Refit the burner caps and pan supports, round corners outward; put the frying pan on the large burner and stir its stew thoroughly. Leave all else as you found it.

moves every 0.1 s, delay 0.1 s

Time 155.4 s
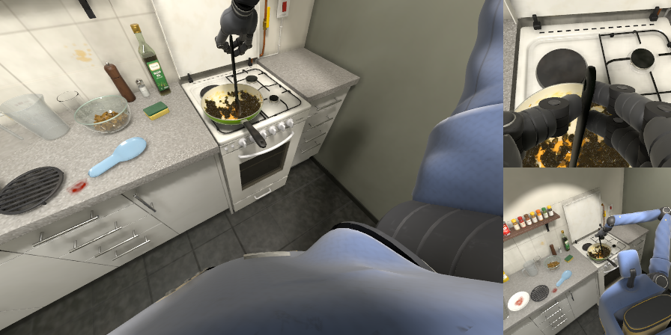C555 R487562431476575562594502535000t500485676i515507678m485507677e612485361

R519499540e514522504
R510498542e504520508
R498499543e491513511
R485498540t500521490i500475486m500488494e479506514
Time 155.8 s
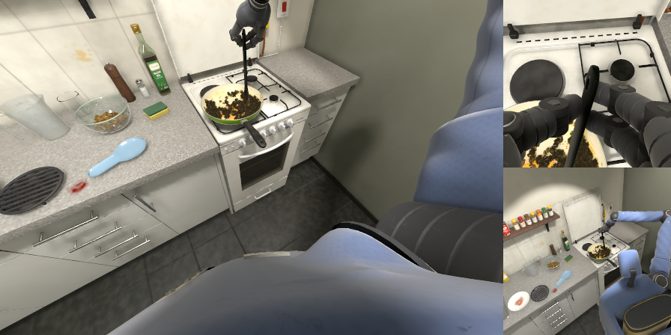C555 R496562449476575561594502535000t500486676i515508679m485506677e618492362

R472498534e468502517
R463498526
R456498517
R453497508
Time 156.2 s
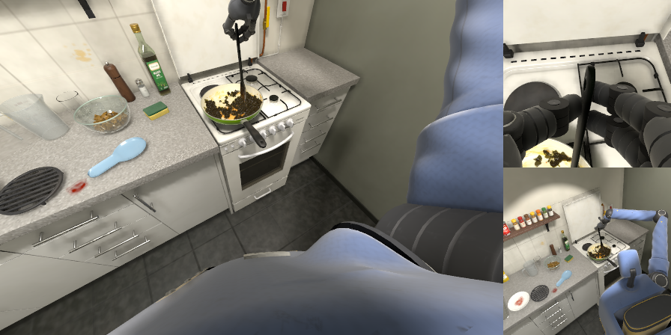C555 R486562465476576561594501535000t500486676i515507678m485507677e604493368

R452497499
R452498493
R453498487e461495507
R455498482i500479489m500484493
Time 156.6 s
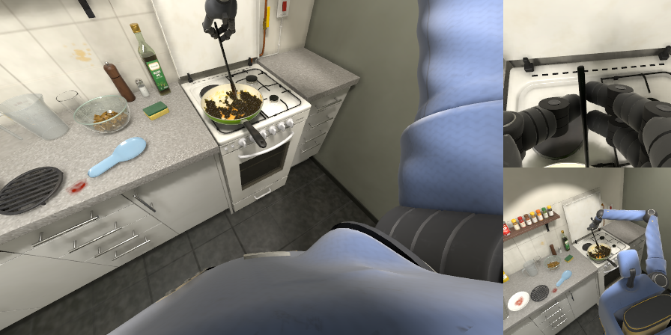C555 R466562467476575561594501535000t500485676i515505677m485509677e586491374

R458497476
R463498474
R477499483
R492499494
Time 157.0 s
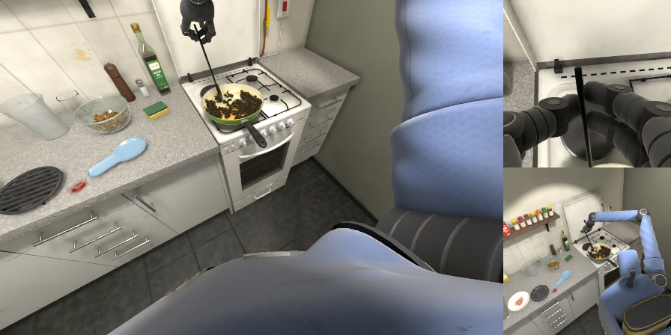C555 R447562458476575562594500535000t500485676i515505677m485509677e571488375

hold
hold
hold
hold
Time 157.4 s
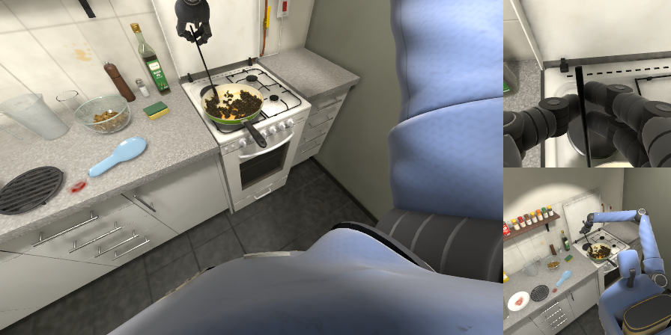C555 R446562457476575562594501535000t500485676i515505677m485509677e569487375

hold
hold
hold
hold
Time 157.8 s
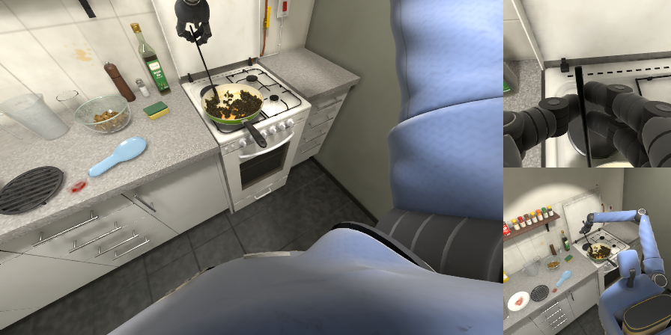C555 R446562457476575562594501535000t500485676i515505677m485509677e569487375

hold
hold
hold
hold
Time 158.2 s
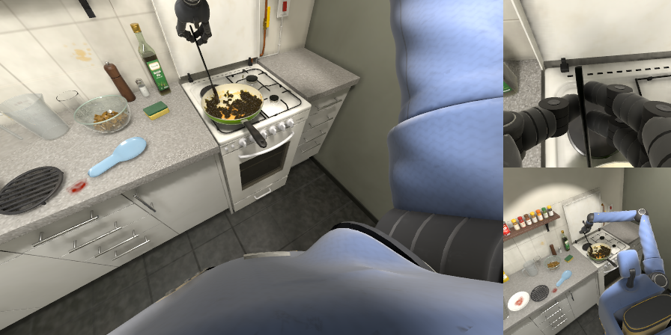C555 R446562457476575562594501535000t500485676i515505677m485509677e569487375

hold
hold
hold
hold
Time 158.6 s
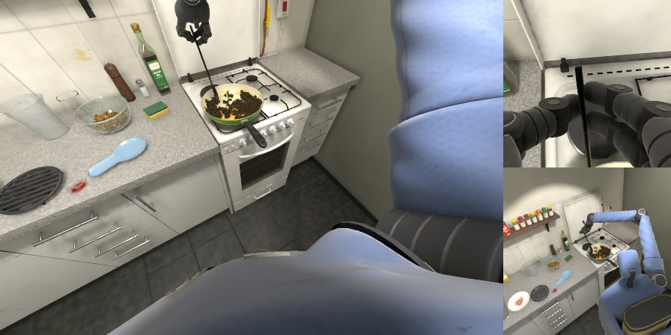C555 R446562457476575562594501535000t500485676i515505677m485509677e569487375

hold
hold
R491497484501500500500
R484496468502499500500
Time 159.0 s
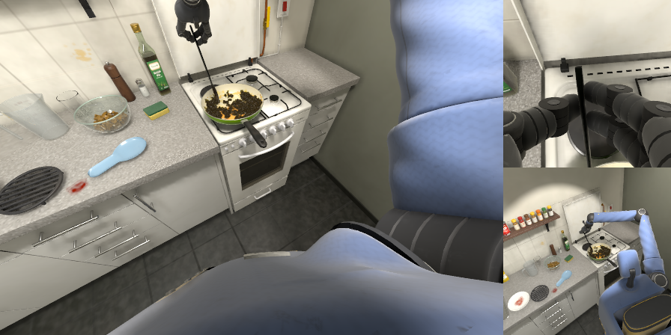C555 R446562457476575562594501535000t500485676i515505677m485509677e569487375

R486497461
R495499460e501493497
R506500462e509493496
R515499465e516496496
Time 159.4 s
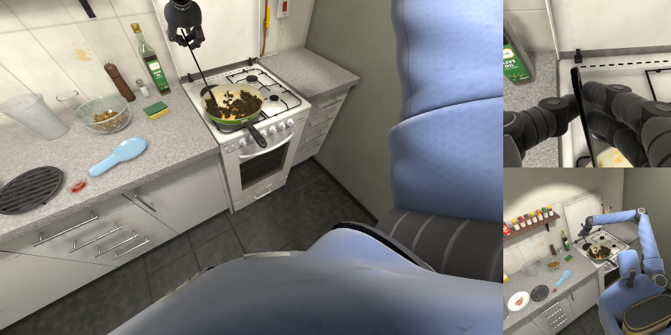C555 R441561442476574563593500536000t500485676i515504677m485510678e567484374

R523500470e524499496
R529500476e530500495
R534500484e535503495
R537500491e539506495
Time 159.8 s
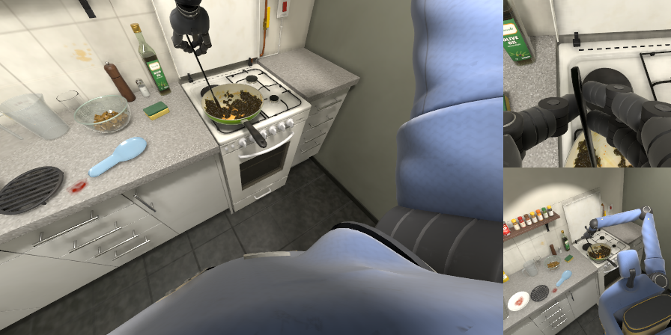C555 R451561429476573563593500536000t500485676i515504677m485509677e577481371

R538500498e540508495
R537499504e540510494
R536499509e538512494
R535499513m500487494e537513493
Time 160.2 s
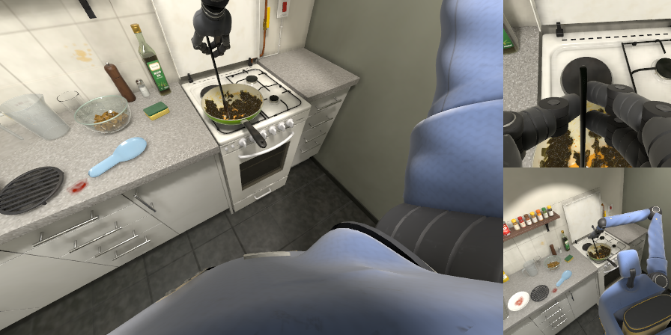C555 R468561428475574563593500536000t500485676i515505678m485508677e594483368

R533498518
R529498522
R524498528
R518499532
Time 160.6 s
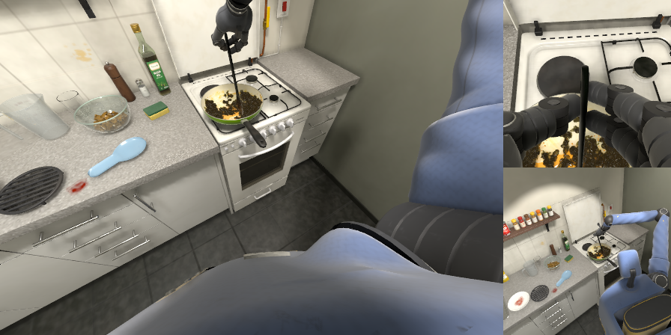C555 R482561436475574562593500536000t500485676i515506678m485507677e608488365

R507499534i500477487e504509503
R496498534e492506507
R482497529e480504511
R471498522e472502513
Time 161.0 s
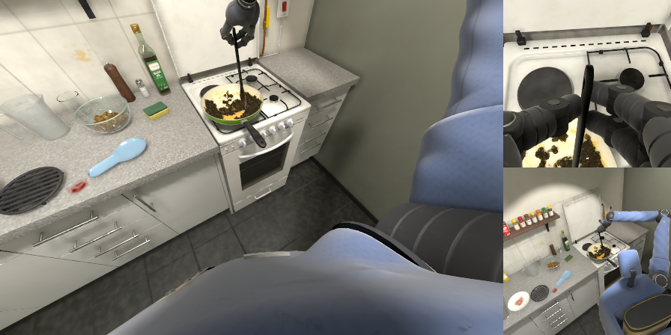C555 R486562451476575562593501536000t500485676i515507678m485507677e609492366

R464498513e467500513
R462498503e467498511
R461497493
R462497486
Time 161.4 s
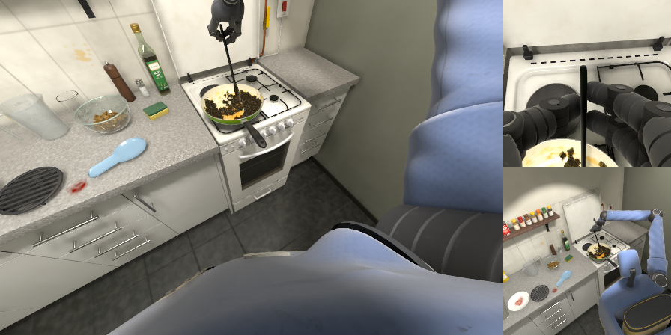C555 R473562458476575562593500536000t500485676i515505678m485508677e595491371

R466498480
R470499474
R477499468
R485499464i500480489m500484493e491493498
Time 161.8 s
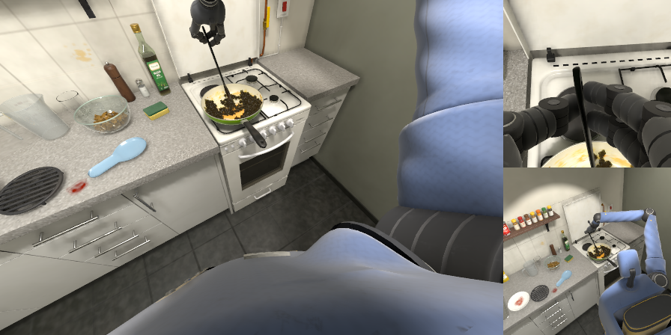C555 R458561450476574563593500536000t500485676i515504677m485510678e583488373

R499499463e503493496
R512499465e515497495
R524500472e526501494
R531500480e533504493
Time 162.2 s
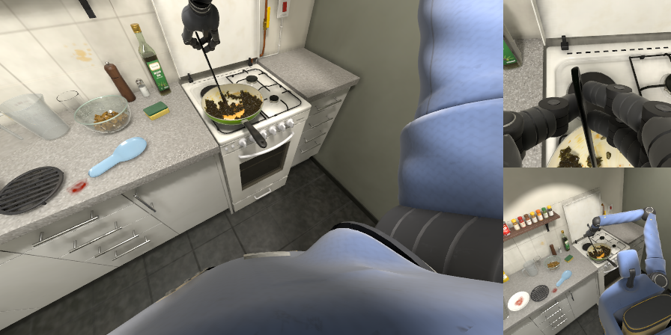C555 R457561435476574563593500536000t500485676i515504677m485510678e584484371

R536499490e538507493
R534500497e537509493
R521500500
hold
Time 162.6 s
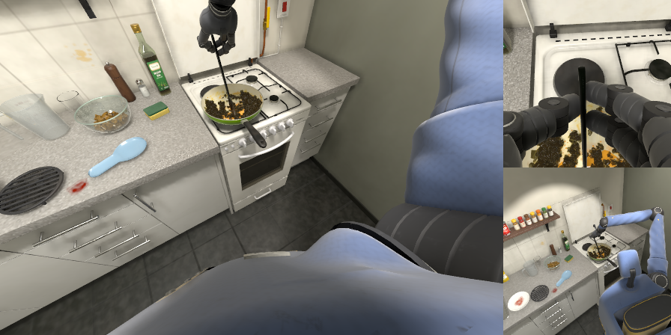C555 R471561430475574563593500536000t500485676i515505677m485508677e598485368

hold
hold
hold
hold
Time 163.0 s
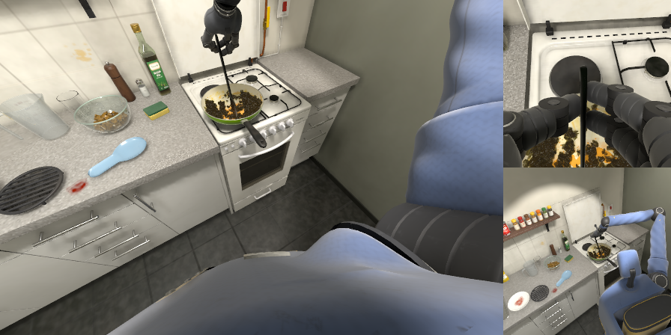C555 R473561430476574563593500536000t500485676i515506677m485508677e600486367

hold
hold
hold
Ri500478488m500487494
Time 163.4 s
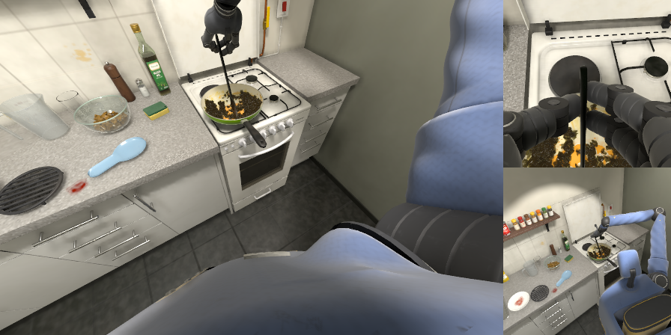C555 R473561430476574563593500536000t500485676i515506677m485508677e600486367

R500499500499500500500
R500500508495497500500
R500503517491494500500
R499506522487492501500
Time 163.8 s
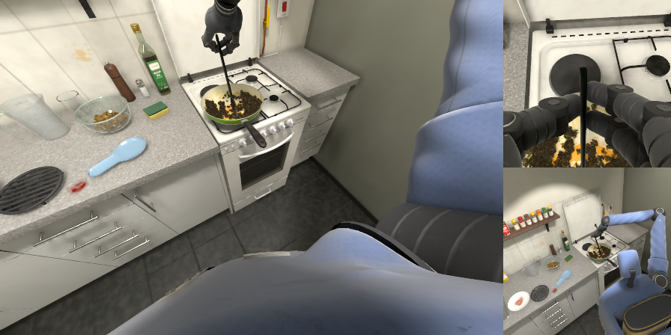C555 R473562432475576559593502538000t500485676i515505677m485508677e601487368

R498508523485491502500
R496509522486490503500
R494510520486490504500
R493512518486490506500
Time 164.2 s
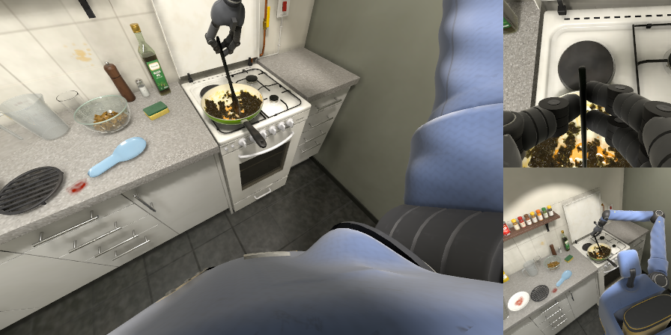C555 R472566442466586538587513548000t500485676i515505677m485508677e602495370

R494514517486490506500
R496516517486491506500
R495518516485492507500e485520512
R495520515485492508500
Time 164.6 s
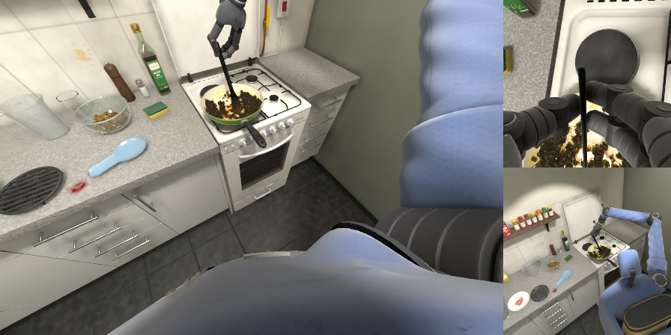C555 R470573449455588512577532555000t500485676i515505677m485508677e598503375

R495519514486492508500
R496522514485492507500
R496523513485493507500
R495524512486494506500
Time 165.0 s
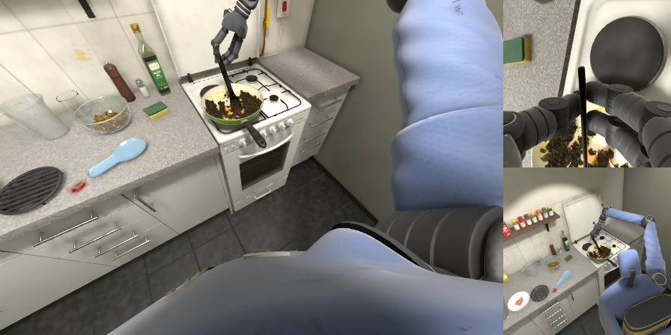C555 R468583456445582485565553554000t500485676i515505677m485508677e587512381

R496525510486495505500e450512511
R495524508487497504500e451509508
R497521507488498503500e455510506
R498519505490498503500e462514505
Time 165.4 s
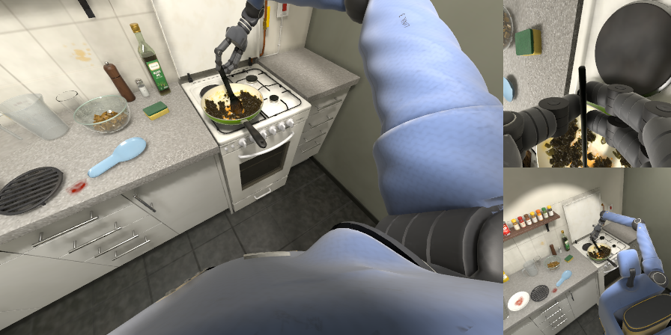C555 R466594460440571464555570545000t500485676i515505677m485508677e569517385

R498516504492498502500e468516505
R499509501495499501500e480513504
R499502499e490509503
R500498498501501500500e496506501
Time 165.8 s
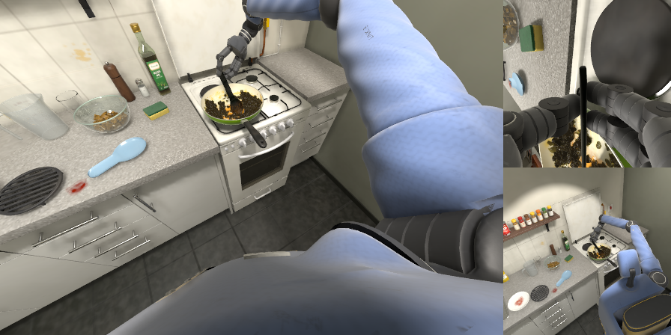C555 R466601463439564453552577537000t500485676i515505677m485508677e557521387

Re496505501
hold
Rt500518492i500481490m500488495
Rt500508497i500492496m500495498
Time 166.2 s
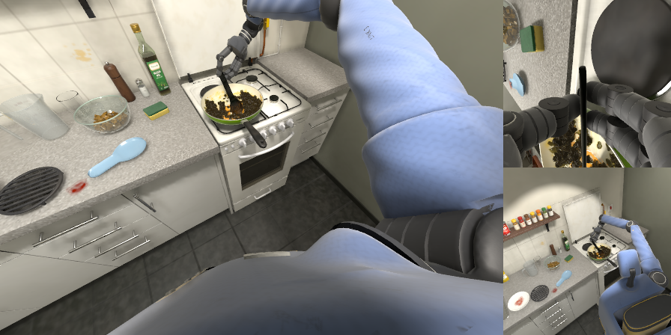C555 R466601463438564454552577537000t500485676i515505677m485508677e557521387

Rt500499500i500501500m500501500
Rt500498500i500502500m500502500
Rt500497500i500502500m500503500
Rt500497500i500503500m500504500
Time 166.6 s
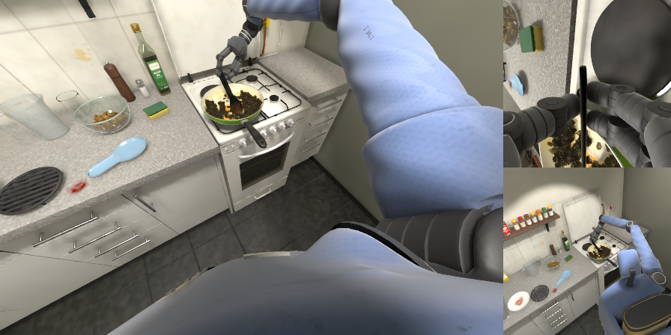C555 R466601463439564454552577537003t500483676i515508678m485510678e557521387

Rt500489500i500516500m500512500
Rt500482500i500521500m500520500
Rt500476500i500522500m500524500
Rt500474500i500526500m500527500
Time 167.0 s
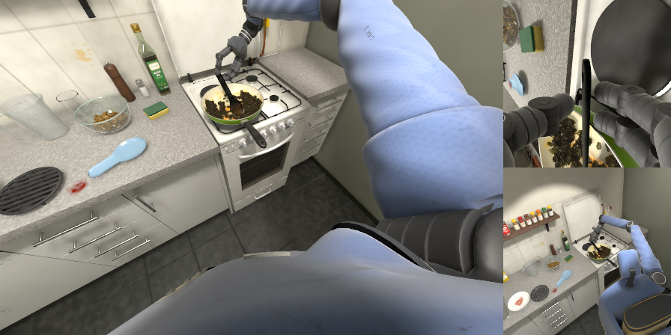C555 R466601463438564454552577537025t500473676i515520678m485521678e558521387

Rt500473500i500530500m500528500
Rt500482500i500525500m500522500
Rt500492500
hold
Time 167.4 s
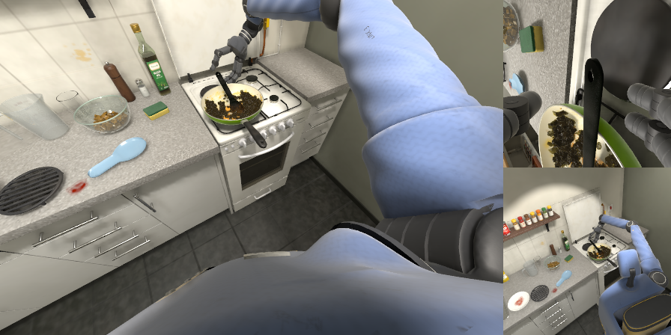C555 R466601463438564454552577537088t500442677i515552678m485553678e558521387

hold
hold
hold
hold
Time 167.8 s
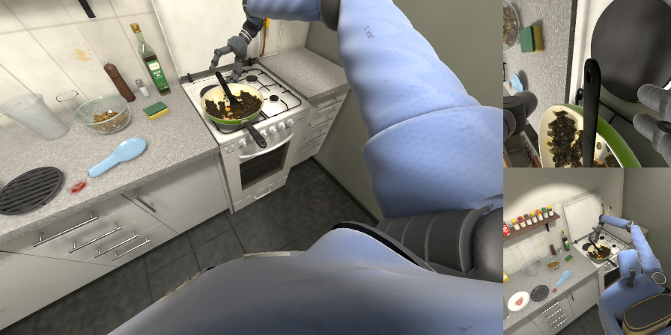C555 R466601463438564454552577537095t500440677i515558678m485558678e558521387

hold
hold
R500499499
R504494502
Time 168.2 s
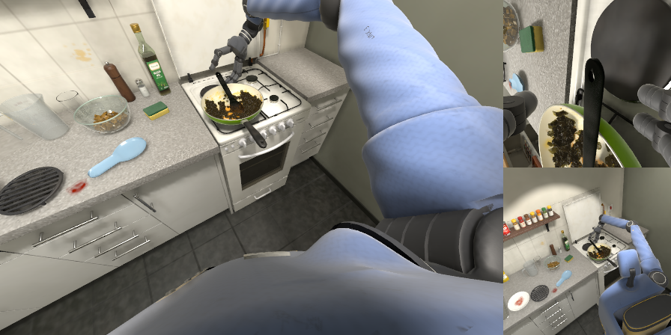C555 R466601463438564454552577537096t500440677i515558678m485558678e558521387

R509488506e496497499
R514479510e495493499
R517473512e492492498
R514464510e494488497
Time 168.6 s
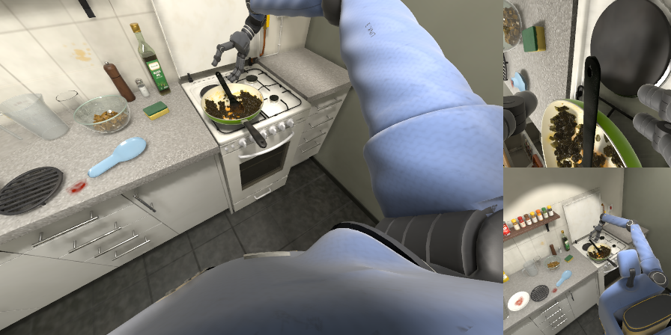C555 R470597466439564454552577537095t500440677i515558678m485558678e558518386

R511457507
R509452506
R508450504500499500500e493486496
R507452503e492488496
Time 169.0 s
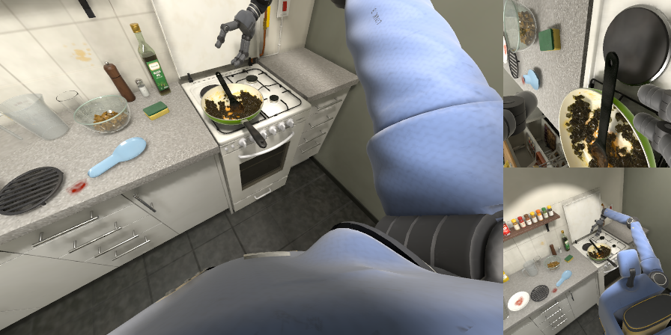C555 R476579471438564454552577537096t500440677i515558678m485558678e557509384

R507456503e491492498
R503466503e494498499
R502476502e495503501
R501487499e494506502
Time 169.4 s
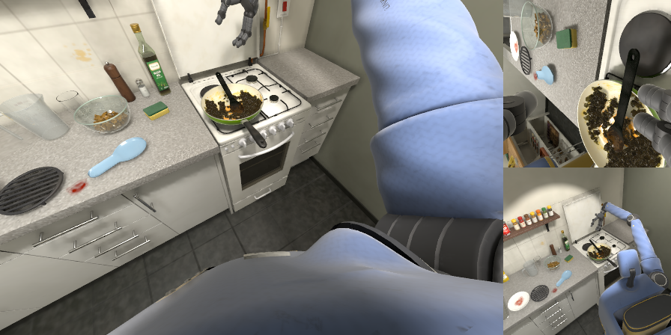C555 R479560473439564454552577538096t500440677i515558678m485558678e557501382

R500495498e494508503
Re495510503
hold
hold
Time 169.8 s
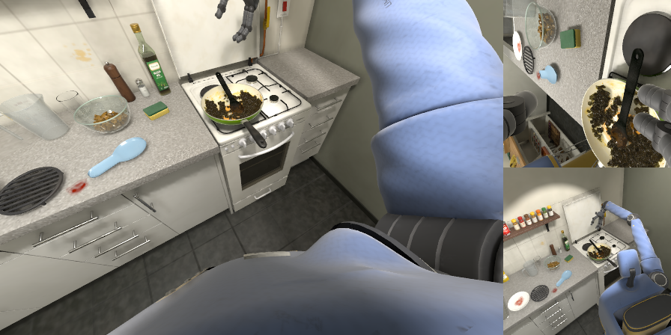C555 R479557473439564453552577537096t500440677i515558678m485558678e557500381

hold
hold
hold
hold
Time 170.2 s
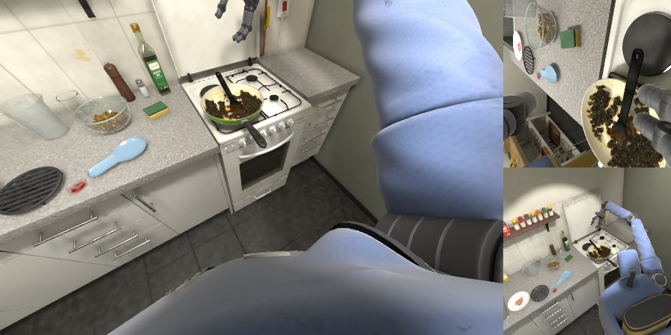C555 R479557473439564453552577537096t500440677i515558678m485558678e557500381

hold
hold
hold
hold
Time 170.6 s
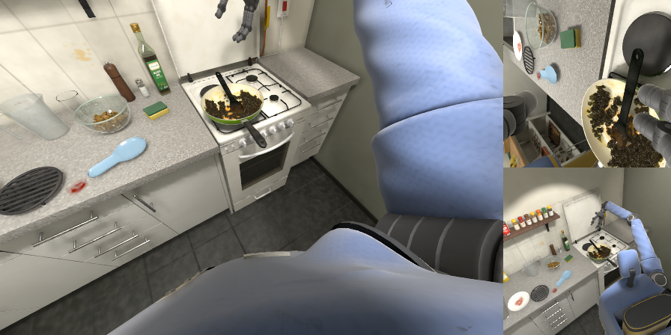C555 R479557473439564453552577537096t500440677i515558678m485558678e557500381

hold
hold
hold
hold
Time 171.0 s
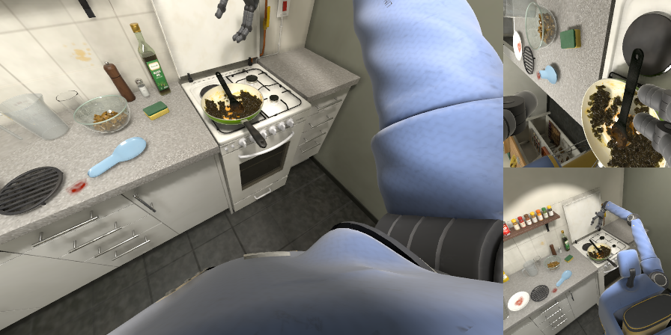C555 R479557473439564453552577537096t500440677i515558678m485558678e557500381

hold
hold
hold
hold
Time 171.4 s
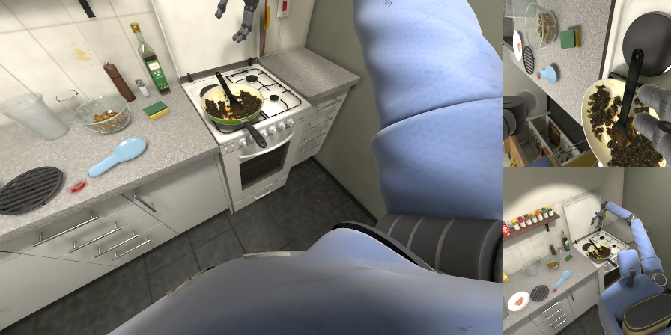C555 R479557473439564453552577537096t500440677i515558678m485558678e557500381

hold
hold
hold
hold
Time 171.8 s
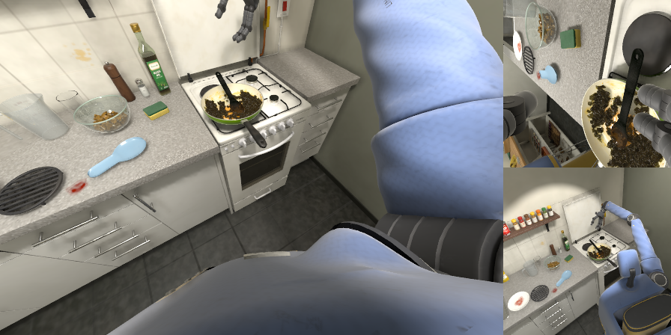C555 R479557473439564453552577537096t500440677i515558678m485558678e557500381

hold
hold
hold
hold
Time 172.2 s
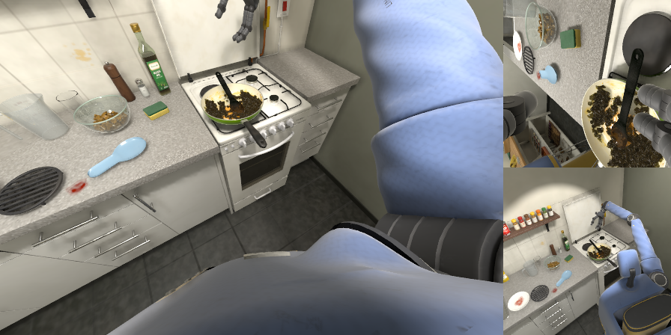C555 R479557473439564453552577537096t500440677i515558678m485558678e557500381

hold
hold
hold
hold
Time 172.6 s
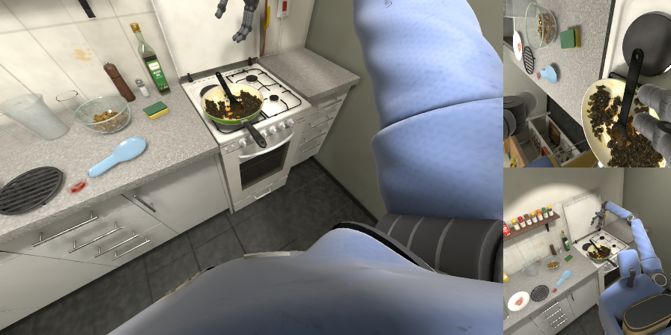C555 R479557473439564453552577537096t500440677i515558678m485558678e557500381

hold
hold
hold
hold
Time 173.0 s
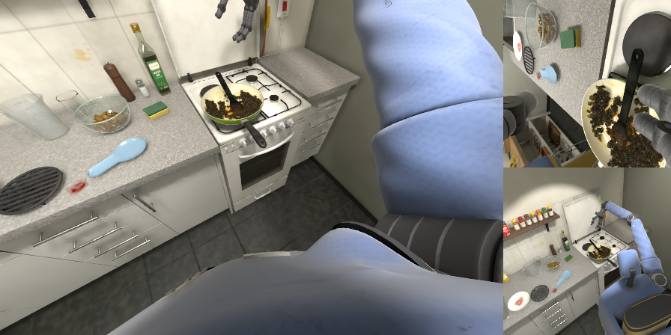C555 R479557473439564453552577537096t500440677i515558678m485558678e557500381

hold
hold
hold
hold
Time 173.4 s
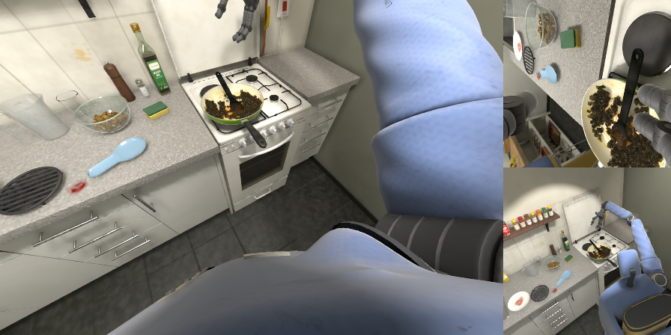C555 R479557473439564453552577537096t500440677i515558678m485558678e557500381

hold
hold
hold
hold
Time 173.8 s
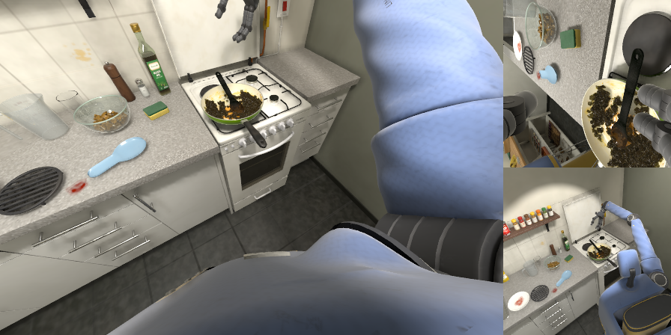C555 R479557473439564453552577537096t500440677i515558678m485558678e557500381

hold
hold
hold
hold
